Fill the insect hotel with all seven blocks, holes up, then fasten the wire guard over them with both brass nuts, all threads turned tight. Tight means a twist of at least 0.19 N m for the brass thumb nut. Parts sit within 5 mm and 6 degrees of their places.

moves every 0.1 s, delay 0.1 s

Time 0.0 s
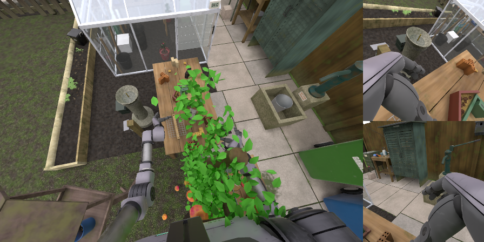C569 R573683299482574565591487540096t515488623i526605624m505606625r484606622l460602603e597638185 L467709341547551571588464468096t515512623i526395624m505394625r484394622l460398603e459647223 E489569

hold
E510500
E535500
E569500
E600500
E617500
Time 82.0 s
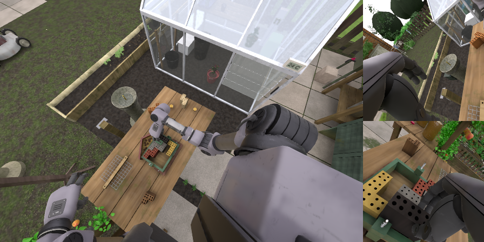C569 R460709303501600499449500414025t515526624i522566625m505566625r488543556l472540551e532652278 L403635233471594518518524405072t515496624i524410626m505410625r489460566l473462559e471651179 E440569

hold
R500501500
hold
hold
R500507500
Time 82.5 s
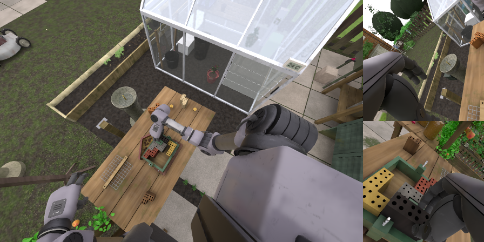C569 R460710303501600499449500414025t515526624i522566625m505566625r488543556l472540551e532652278 L403635233471594518518524405072t515496624i524410626m505410625r489460566l473462559e471651179 E440569

R500515500
R500516500500500501500
R500511501
R501506500
hold
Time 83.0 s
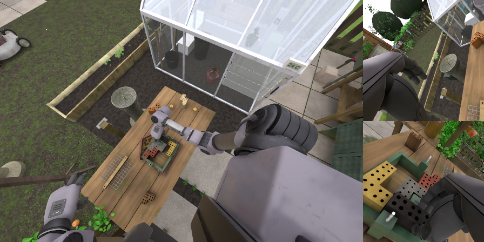C569 R460716303500600499449499414025t515526624i522566625m505566625r488543556l472540551e531652279 L403635233471594518518524405072t515496624i524410626m505410625r489460566l473462559e471651179 E440569

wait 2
Rt502521494i499490497m500489496
Rt501507498i500497499m500496499
Rt500499500i500501500m500501500
hold
Ri500501500m500501500
Rt500500499i500501500m500501500
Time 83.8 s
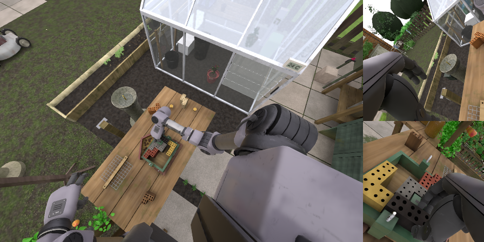C569 R460716303500600499449499414030t515523624i522568625m505568625r488543556l472540551e531652279 L403635233471594518518524405072t515496624i524410626m505410625r489460566l473462559e471651179 E440569

Rt500498500i500503500m500503500
Rt500494500i501505500m500506500r500499503l500499502
Rt500495500m500505500r500499505l500499504
Rt500498500r500499505l500499505
Rr500499505l500499505
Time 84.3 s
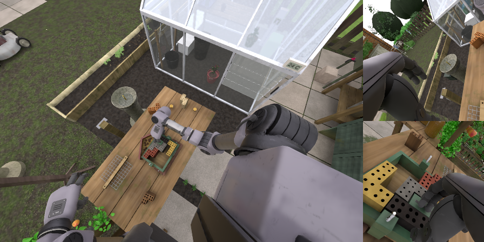C569 R460716303500600499449499414040t515519624i523573625m505573625r488542560l473539553e531652279 L403635233471594518518524405072t515496624i524410626m505410625r489460566l473462559e471651179 E440569

Rr500499504l500499504
Rr500499504l500499503
Rl500499502
hold
R500498500
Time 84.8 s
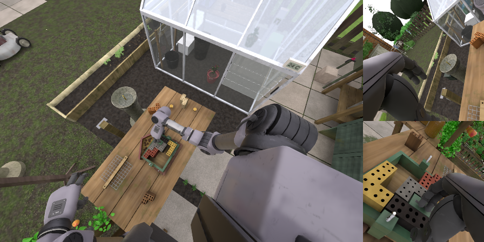C569 R460716303500600499449499414039t515519624i523574625m505574625r489540566l473537559e531652279 L403635233471594518518524405072t515496624i524410626m505410625r489460566l473462559e471651179 E440569

R500489500
R500479501t500498500i500502500m500502500
R503473506502502501500i500503500
R506472512503506502500m500502500
R511480521504510503500
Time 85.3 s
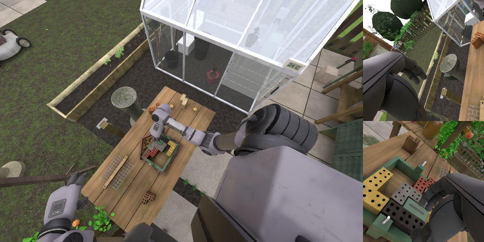C569 R461706305498600502446500416043t515518624i523576625m505576625r489540566l473537559e535653279 L403635233471594518518524405072t515496624i524410626m505410625r489460566l473462559e471651179 E440569

R514491529504514504500
R517497535505516506500
R519500536505517507500
R518501535504517507500
R518501537504517508500
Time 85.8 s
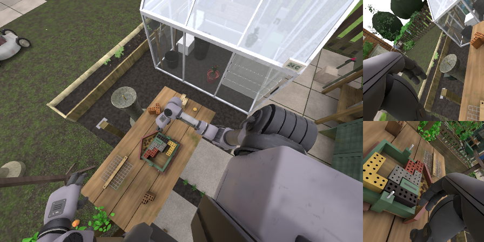C569 R469704323490599511424500435044t515518624i523576625m505576625r489540566l473537559e554652288 L403635233471594518518524405072t515496624i524410626m505410625r489460566l473462559e471651178 E440569

R518501537504517508500
R518502536504517508500
R518501536504517509500
R518501536503517509500
R518502537501516507500
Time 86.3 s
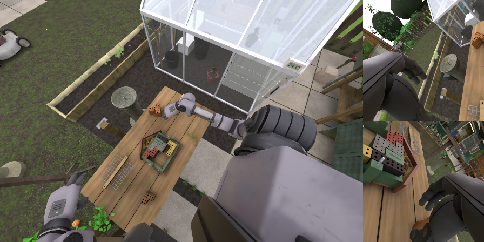C569 R478704343481596522408490461044t515518624i523576625m505576625r489540566l473537559e573647298 L403635233471594518518524405072t515496624i524410626m505410625r489460566l473462559e471651178 E440569

R517503537498516505500
R517504538495517502500
R517505538492517500500
R516504538492517499500
R516504539492517497500
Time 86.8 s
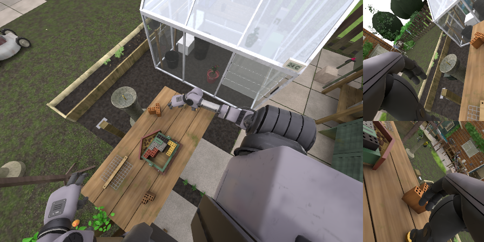C569 R486706361483597518402485488044t515518624i523576625m505576625r489540566l473537559e579641307 L403635233471594518518524405072t515496624i524410626m505410625r489460566l473462559e471651178 E440569

R516505538492517497500
R516505539492517497500
R516505538493517496500
R516505538493518495500
R515506536494517495500
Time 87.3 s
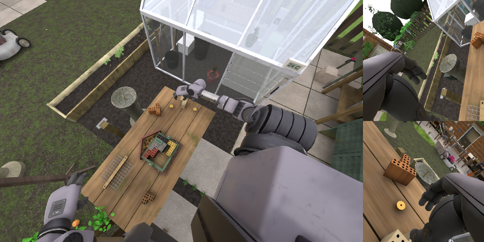C569 R496709382494600506403493524044t515518624i523576625m505576625r489540566l473537559e574637318 L403635233471594518518524405072t515496624i524410626m505410625r489460566l473462559e471651179 E440569

R515508534494515496500
R511512526496512496500
R507513518498508497500
R503510508499504498500
hold
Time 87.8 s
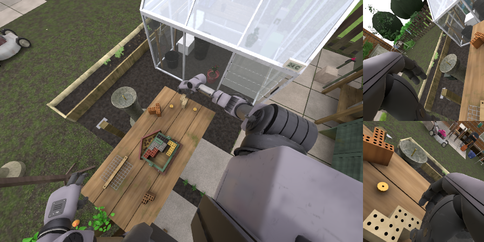C569 R501714394500600499409500542044t515518624i523576625m505576625r489540566l473537559e564636322 L403635233471594518518524405072t515496624i524410626m505410625r489460566l473462559e471651179 E440569

hold
hold
R500506499
R500512499
R499516499
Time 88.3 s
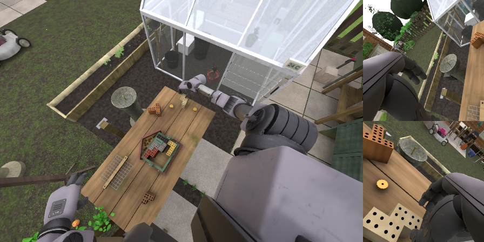C569 R501716394501600500409501542044t515518624i523576625m505576625r489540566l473537559e562636322 L403635233471594518518524405072t515496624i524410626m505410625r489460566l473462559e471651179 E440569

R499517500
R500515500
R500511500
R500506499
hold
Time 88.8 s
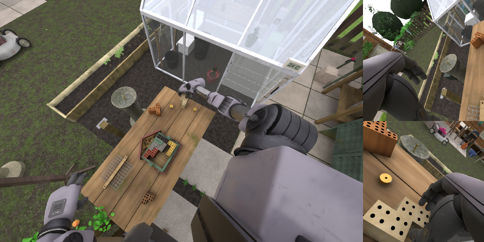C569 R501723394500600500409500542044t515518624i523576625m505576625r489540566l473537559e557637322 L403635233471594518518524405072t515496624i524410626m505410625r489460566l473462559e471651179 E440569

hold
Rt500502500i500499500m500498500
Rt500505500i500495500m500495500
Rt500505500m500495500
Rt500504500i500496500m500495500
Rt500504500i500496500m500495500
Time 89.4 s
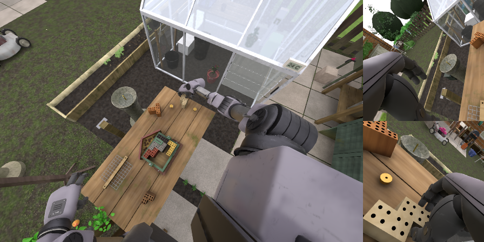C569 R501723394500600500409500542035t515522624i523572625m505571625r489540566l473537559e557637322 L403635233471594518518524405072t515496624i524410626m505410625r489460566l473462559e471651179 E440569

Ri500496500m500495500
Rt500504500i500496500m500495500
Rt500499500i500496500m500499500
Ri500495500
Rt500506499i500498500m500496499
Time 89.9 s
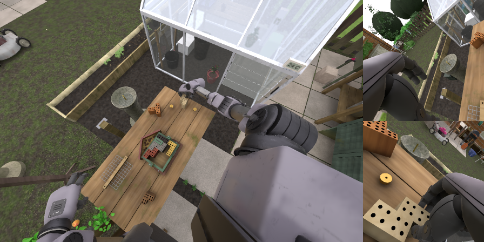C569 R501723394500600500409500542029t515523625i522567625m505567626r489540566l473537559e557637322 L403635233471594518518524405072t515496624i524410626m505410625r489460566l473462559e471651179 E440569

R500501500t501519496i500495498m500491497r500500498l500501498
Rt503529492i499490497m500487495r500500497l500500497
R500499500t503530490i499488496m500486494
R500493500i499486496m500485494r500500497l500500498
R500484501m500484494r500500497l500500498
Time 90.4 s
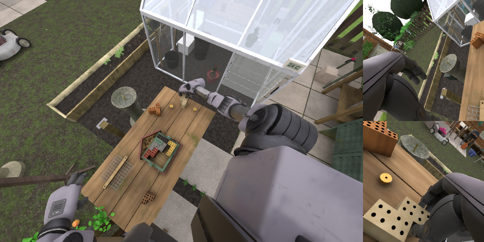C569 R501723394500600500409501542025t515526624i522567625m505566625r489540563l473537556e558637322 L403635233471594518518524405072t515496624i524410626m505410625r489460566l473462559e471651179 E440569

R500471501l500500498
R500461500r500500497l500500498
R500454500
R500452500r500501497l500501498
R500457500
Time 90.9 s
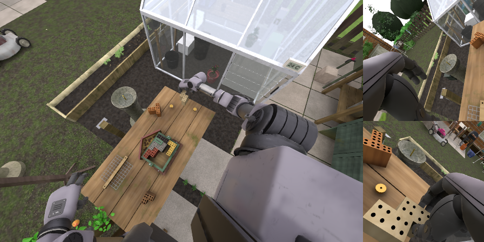C569 R501707394501600500410501543025t515526624i522566625m505566626r489541559l473538554e569634323 L403635233471594518518524405072t515496624i524410626m505410625r489460566l473462559e471651179 E440569

R500467499
R499481499r500501499l500501499
hold
hold
Rr500501499l500501499
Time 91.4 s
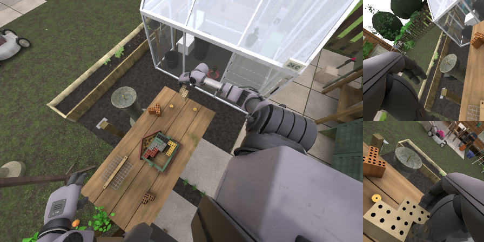C569 R501693394501600500409501543025t515526624i522566625m505566626r488542556l472539552e578628327 L403635233471594518518524405072t515496624i524410626m505410625r489460566l473462559e471651179 E440569

hold
B498505504
B495513511
B492523519
B489533526
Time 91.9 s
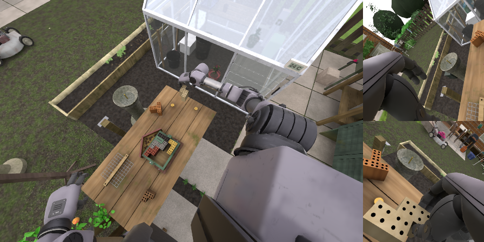C569 R500692389501600500408500540025t515526624i522566625m505566626r488543556l472540551e578627323 L405634226471594518520524405072t515496624i524410626m505410625r489460566l473462559e475650173 E440569

B486541533
B483549539
B480555545
B478560549
B476563552
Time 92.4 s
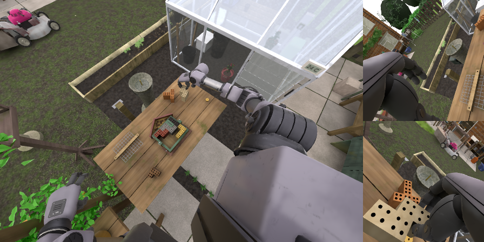C569 R495694386501600500408501539025t515526624i522566625m505566626r488543556l472540551e573630321 L402636221471594517521524405072t515496624i524410626m505410625r489460566l473462559e473652169 E440569

B475566554
B476565553
B476564553
R501500500500500501500 B476562551
B477560549
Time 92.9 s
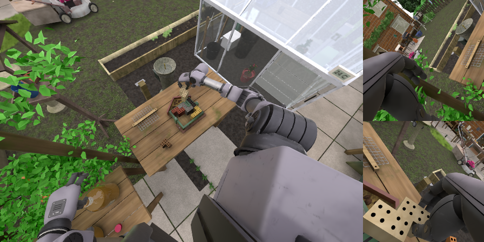C569 R495691383500600500408500539025t515526624i522566625m505566626r488543556l472540551e575626318 L403633219471594517521524405072t515496624i524410626m505410625r489460566l473462559e474649166 E440569

R501500499 B481553544
B483548540
B486540533
B489532525
B492522518
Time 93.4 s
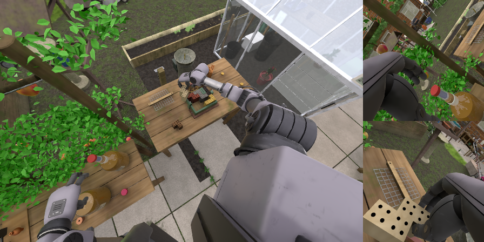C569 R498693390500600500409500541025t515526624i522566625m505566626r488543556l472540551e576628324 L402634227471594518519524405072t515496624i524410626m505410625r489460566l473462559e471651174 E440569

B495513511
hold
hold
hold
R500500500
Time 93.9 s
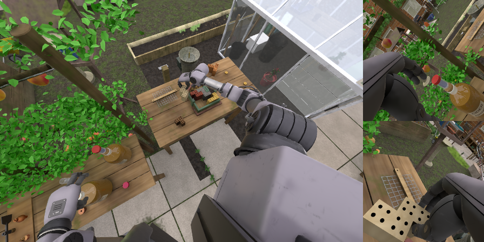C569 R497691394500600500409500542025t515526624i522566625m505566626r488543556l472540551e574626327 L399633233471594518518524405072t515496624i524410626m505410625r489460566l473462559e467649179 E440569

hold
hold
R500500500500519500500
R500500500500538500500
R500501498500548500500
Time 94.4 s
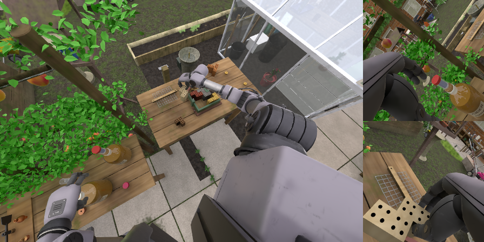C569 R497691394500600500423500564025t515526624i522566625m505566626r488543556l472540551e574629323 L399633233471594518518524405072t515496624i524410626m505410625r489460566l473462559e467649179 E440569

R499499500500553500500
R499499501500554500500
R499499501501554500500
R504499499501542500500
R510499496501526499500
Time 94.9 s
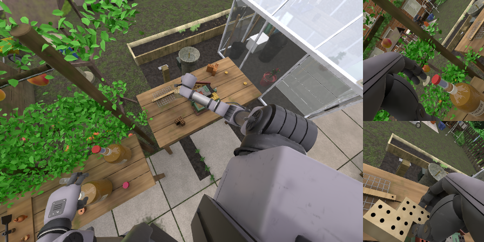C569 R497691394499600500503500600025t515526624i522566625m505566626r488543556l472540551e558641312 L399633233471594518518524405072t515496624i524410626m505410625r489460566l473462559e467649179 E440569

R518499495501517499500
R521500493500517500500
R523500492500519500500
R524500492500519500500
R524499492500518500500
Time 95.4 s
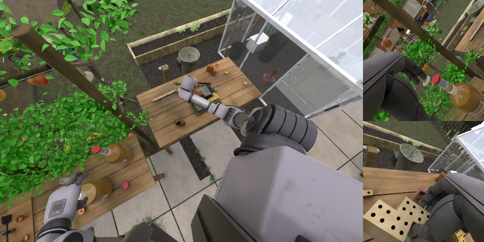C569 R508691390499600501536500593025t515526624i522566625m505566626r488543556l472540551e561641310 L399633233471594518518524405072t515496624i524410626m505410625r489460566l473462559e467649179 E440569

R525500492500519500500
R524500492500519500500
R523500492500519500500
R524499492500519500500
R525499492500519500500
